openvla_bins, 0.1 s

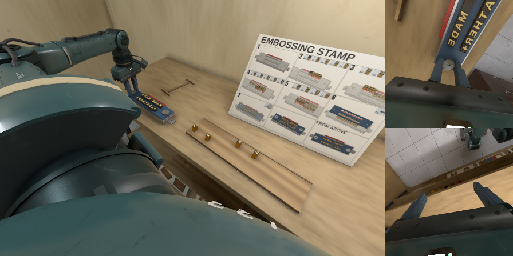R 438 299 -26, 0 68 73, -65 -55 52, 110. L -260 -163 698, -1 69 73, -49 63 -60, 26. Base. Head 49 47. Camera 442, 0 -68 -73

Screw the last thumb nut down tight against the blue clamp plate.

128 128 128 128 128 128 255 128 128 128 127 155 157 1 128 128 128 128 128
